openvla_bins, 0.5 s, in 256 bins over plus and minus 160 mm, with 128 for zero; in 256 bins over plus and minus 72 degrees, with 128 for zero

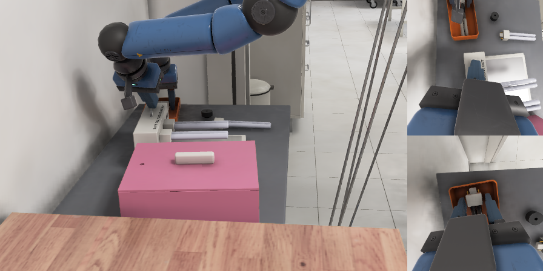R -114 -87 1595, 5 72 69, 100 -4 -4, 43. L -119 -81 1327, 24 47 85, 95 8 -31, 0. Base. Camera 1372, -4 -93 -37

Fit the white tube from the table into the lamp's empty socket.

128 124 128 128 128 128 118 128 128 128 128 128 128 2 128 128 128
